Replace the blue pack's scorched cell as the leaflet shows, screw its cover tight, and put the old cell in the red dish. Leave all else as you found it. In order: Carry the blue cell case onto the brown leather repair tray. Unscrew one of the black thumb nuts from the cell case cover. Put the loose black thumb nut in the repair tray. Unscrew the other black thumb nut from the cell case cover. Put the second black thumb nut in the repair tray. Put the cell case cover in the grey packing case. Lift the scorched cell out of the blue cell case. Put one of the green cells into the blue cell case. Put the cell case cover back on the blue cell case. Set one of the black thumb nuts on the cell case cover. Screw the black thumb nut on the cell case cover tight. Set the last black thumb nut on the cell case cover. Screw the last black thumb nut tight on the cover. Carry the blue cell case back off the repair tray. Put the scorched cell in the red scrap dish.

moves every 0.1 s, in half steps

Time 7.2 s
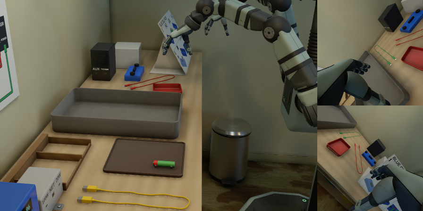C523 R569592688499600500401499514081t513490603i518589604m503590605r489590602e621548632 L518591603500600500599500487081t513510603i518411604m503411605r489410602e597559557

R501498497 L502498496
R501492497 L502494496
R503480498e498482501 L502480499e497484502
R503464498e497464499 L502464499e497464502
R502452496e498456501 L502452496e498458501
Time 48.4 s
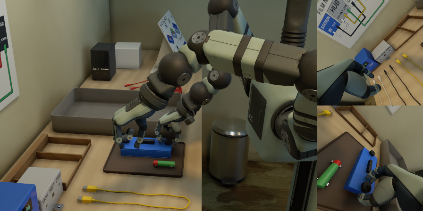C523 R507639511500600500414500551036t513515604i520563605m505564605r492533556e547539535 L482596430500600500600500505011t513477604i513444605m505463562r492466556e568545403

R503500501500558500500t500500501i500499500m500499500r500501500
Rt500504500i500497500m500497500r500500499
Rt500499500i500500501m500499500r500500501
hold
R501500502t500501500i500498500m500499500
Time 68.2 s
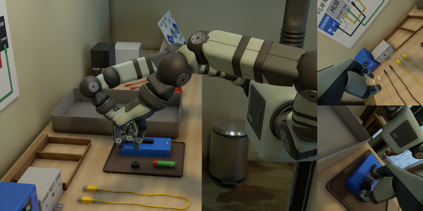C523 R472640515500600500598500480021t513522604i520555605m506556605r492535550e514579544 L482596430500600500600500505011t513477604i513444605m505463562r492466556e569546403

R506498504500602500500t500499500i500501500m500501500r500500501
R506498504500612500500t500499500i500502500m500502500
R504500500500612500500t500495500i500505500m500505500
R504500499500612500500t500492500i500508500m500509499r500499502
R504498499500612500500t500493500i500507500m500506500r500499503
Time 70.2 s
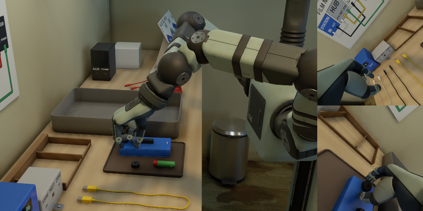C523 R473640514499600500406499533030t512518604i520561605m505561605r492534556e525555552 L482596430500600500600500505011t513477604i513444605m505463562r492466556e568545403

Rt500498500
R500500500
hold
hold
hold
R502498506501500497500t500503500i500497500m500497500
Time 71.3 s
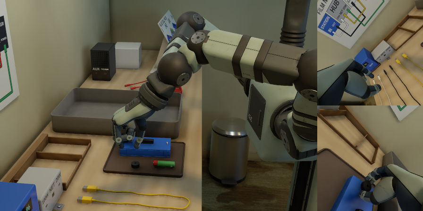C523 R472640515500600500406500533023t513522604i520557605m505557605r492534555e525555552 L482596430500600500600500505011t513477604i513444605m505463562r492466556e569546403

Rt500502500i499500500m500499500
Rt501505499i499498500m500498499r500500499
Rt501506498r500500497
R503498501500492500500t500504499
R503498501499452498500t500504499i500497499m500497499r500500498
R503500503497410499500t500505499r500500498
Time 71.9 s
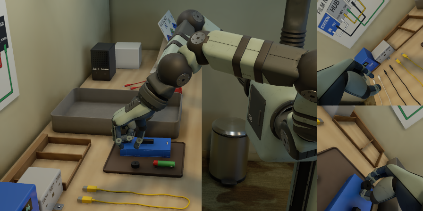C523 R472640514501600501400501509020t514524604i520557605m505556605r492534553e526554557 L482597430500600500600500505011t513477604i513444605m505463562r492466556e569546403

R504500505498392501500t500507498i500496499m500496499r500500498e508516628
R504500505498388501500t499508498i500496499r500500498
R503500503497386499500t499509497i499495498m500495498r500500498
R503498501498386501500t499510497i499494498r500500498
R501498502498388501500t499511497i499493499m500493498r500500498
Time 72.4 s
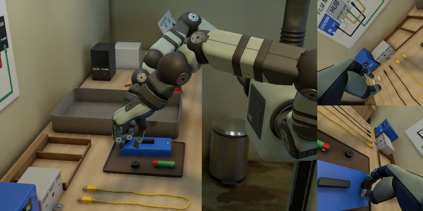C523 R473640515500600501443501418018t514525604i520556605m505556605r492534549e528561584 L482596430500600500600500505011t513477604i513444605m505463562r492466556e568545403

R501498504497388499500r500501498
R501498504497388499500
R501498504498388501500
R501498502498388501500
R501496502498390501500t498511497r500501499
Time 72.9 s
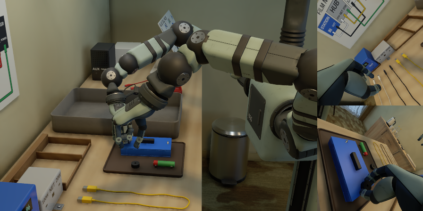C523 R472640515499600500545500411018t514525604i520556605m505555605r492535548e520566572 L482596430500600500600500505011t513477604i513444605m505463562r492466556e569545403

R501496502500390500500
R501496502500390500500
R502498499500388500500t499510497i500495498m500495498
R503498501502396499500t499507498i500496499m500496499e488554408
R503498501502434499500t500503500i500499500m500499500
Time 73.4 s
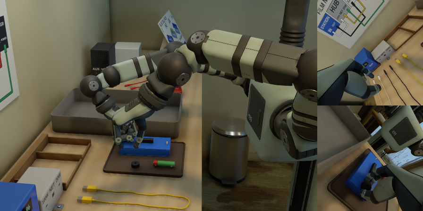C523 R472640515499600500599501489018t513525604i520555605m505556605r492536547e514578545 L482596430500600500600500505011t513477604i513444605m505463562r492466556e569545403

R504496500500480500500t500499500i499500500m500501500
R506498504500540500500i499501500
R506500504500590500500
R506500504500608500500t501500500i500502500m500501500
R505498502500612500500t501498500i500504500m500503500
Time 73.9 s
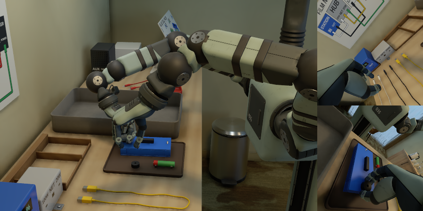C523 R472640515499600500575501434023t512522604i520557605m505557605r492536547e516572556 L482596430500600500600500505011t513477604i513444605m505463562r492466556e569545403

R504498499500612500500t501493500i500507500m500507500r500499502
R504498499500612500500t500492500i500507500m500507500r500499504
R504498499500612500500r500499504e535488596
R502498499501612502500m501502500r500499505
R500500500501612502500r500499505
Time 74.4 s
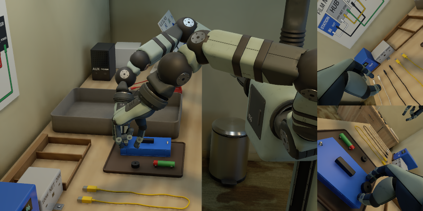C523 R473640515500600501477501403038t513514604i520565605m505565605r492534552e524565582 L482596430500600500600500505011t513477604i513444605m505463562r492466556e569546403

R502500499501612502500
R501500497500612500500
R499500498500612500500e497474458
R497500499503612501500
R497500499503612501500t500502500i500498500m500498500
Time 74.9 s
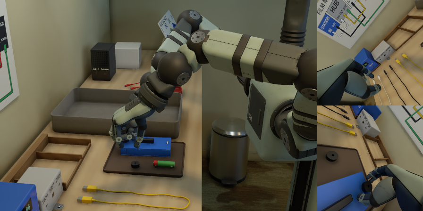C523 R473640515501600500404501473038t513514604i520565605m506564605r492534555e527558576 L482596430500600500600500505011t513477604i513444605m505463562r492466556e568545403

R499498498503614501500i500499500m500499500
R500496500501606502500t500507499i500497499m500496499r500500499
R502496499501566502500t500502500i500498500m500498500r500500501
R502498499500524500500t500504500i500498500m500497500r499500500
Rt500498500i500500501m500500501r500500501
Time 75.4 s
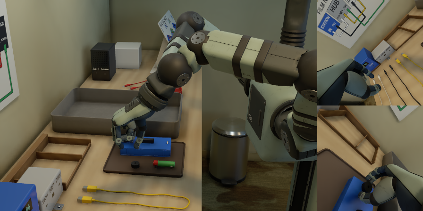C523 R472640514501600500406501533030t513519604i520562605m506561605r491534555e525555553 L482596430500600500600500505011t513477604i513444605m505463562r492466556e568545403

Rm500501500
R503500501t500498500m500501500
hold
Rt500503501i500497500m500497500
R502500506501500502500t500504500i500496499r500500499
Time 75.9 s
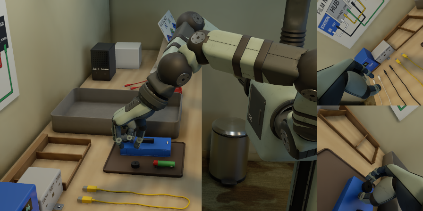C523 R472640515501600500406501533030t513518605i520561606m506560605r492534556e525555553 L482596430500600500600500505011t513477604i513444605m505463562r492466556e568545403

Rt500501500i500497499m500499500r499500500
R501500504t500502500i500496500m500497500
Rt499500500i501500500m500499500e493508505
Rt500505499i500499500m500497499r500500499
Rt500501500i500499500m500499500r501500500
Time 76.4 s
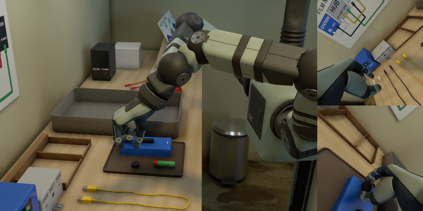C523 R472640515500600500406500533023t512522604i520558605m506557605r491534555e524556553 L482596430500600500600500505011t513477604i513444605m505463562r492466556e568545403

Rt500503500i500497500m500497500
Rt500503500i500498500m500498500
Rt501507498i500497499m500496498r500500498
R503500501500474500500t501505499m500497499
R503500503499428498500t500506499i499497499m500496499r500500497
R503500503497398499500t500507498
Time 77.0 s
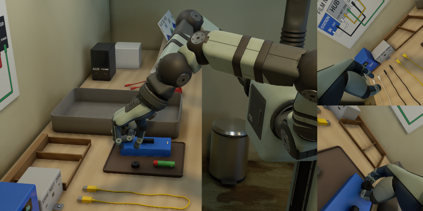C523 R472640515501600501400501498020t514524604i520556605m506556605r492534553e525555562 L482596430500600500600500505011t513477604i513444605m505463562r492466556e568545403

R503500503498388501500t499508498i499496499m500495499r500500498
R503500503498388501500t499509498i500495499r500500498
R503500503498388501500t499510497i500494499m499494498r500500498e505542580
R501498502498386501500t499512497i499493499r500500498
R501498502497386499500m500493497r500500498
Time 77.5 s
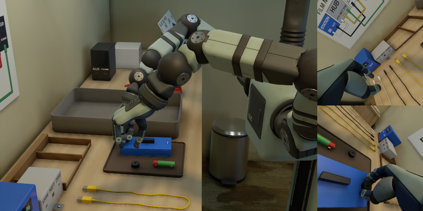C523 R472640515500600501452500412018t514524604i520555605m505555605r492534550e527563585 L482596430500600500600500505011t513477604i513444605m505463562r492466556e568545403

R501498504497388499500t499513496i499493498r500500498
R501498502498388501500t499512497m500493498r500501498
R501498502498388501500m500494498
R501498502500390500500t499511497i499494498
R500498500500390500500t499510497i499495499m500495498r500501499
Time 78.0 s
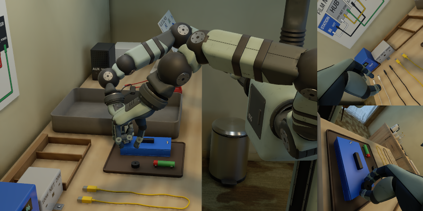C523 R472640516499600500554500416018t513524604i520555605m505555605r492535548e519568570 L482596430500600500600500505011t513477604i513444605m505463562r492466556e568545403

R500496500500388500500t499509498
R502496499500388500500t498508498i499496499m500496499
R502498499500390500500r500501500
R503498501502414499500t499504499i500498499m500498499
R505498502502454499500t501500500i501500500m500499500r500499500
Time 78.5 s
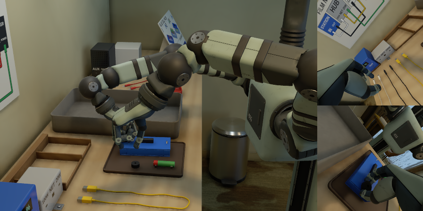C523 R472640515500600500600500493019t512523604i520555605m505556605r492536547e514579544 L482596430500600500600500505011t513477604i513444605m505463562r492466556e569545403

R505498502500510500500i500501500m500500499r500499500
R505498502500568500500t501500500m500501500
R504498505500602500500t500500499i500502500
R503500503500612500500t500499500i500502500m500502500
R504500500500614500500t500495500i500505500m500505500
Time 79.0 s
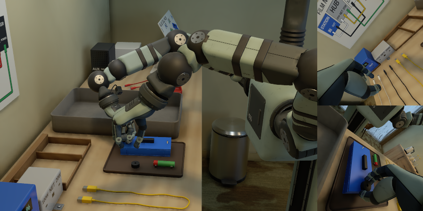C523 R472641516500600500568500426023t513521604i520558605m505557605r492535547e516571559 L482596430500600500600500505011t513477604i513444605m505463562r492466556e569545403

R504498500500612500500t500492500i500507500m500508500r500499504e531472608
R504498500500612500500
R503500501503612501500r500499505
R502498499501610502500r500500505
R502500499501612502500e525492544
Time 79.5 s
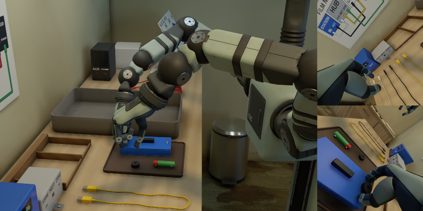C523 R473640516500600500468500405038t513514604i520564605m505564605r492534554e525565584 L482596430500600500600500505011t513477604i513444605m505463562r492466556e569545403

R502500499500612500500
R500500500500612500500r500500501
R499500498503612501500
R499500498503614501500i499501500
R499498498501614502500i499500500e483476382
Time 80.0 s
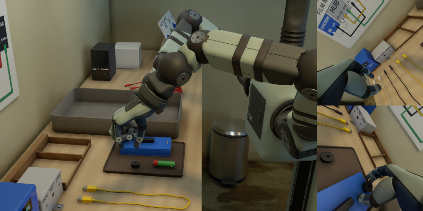C523 R473640515501600500401501483038t513514604i520565605m505565605r492534555e526557574 L482596430500600500600500505011t513477604i513444605m505463562r492466556e568545403

R499498498501612502500t500505500i499497500m500497500
R500498500501588502500t500510499i500495499m500495499r500500498
R502498499500544500500t501515498i500492499m500493498
Rt500499500i501500500m500499500r500500501
Ri500502501
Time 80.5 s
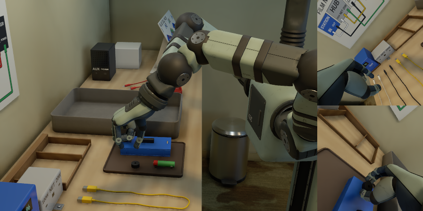C523 R472640515500600500406500533025t513522604i520559605m505560605r492534554e524556554 L482596430500600500600500505011t513477604i513444605m505463562r492466556e568545403

Rt499492501
hold
Rt500501500i500498500m500499500
R503500503t500503500
R502498506t501508499i500496499m500497499r500500498
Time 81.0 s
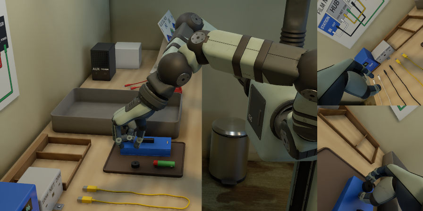C523 R472640515500600500406500533029t513519604i520560605m505560605r492534556e524556554 L482596430500600500600500505011t513477604i513444605m505463562r492466556e568545403

R502498506t500502500i500497500m500498500r499500500
Rt500503500i500495500m500496500r499500500
Rt499502501m500496501r500500501
Rt500502500i500499500m500499500
Rt500507499i500497499m500498499r501500498
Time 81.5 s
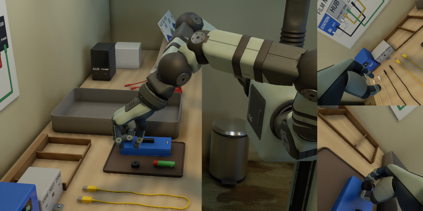C523 R472640516500600500406500533021t513523604i520556606m505557605r492534555e524556554 L482596430500600500600500505011t513477604i513444605m505463562r492466556e568545403

Rt501512496i499495498m500495497
Ri499494498
R503498501500492500500t501512496i499493498m500493498r500500498
R501498502500452500500t501512497r500500498
R501500502500410500500r500500498
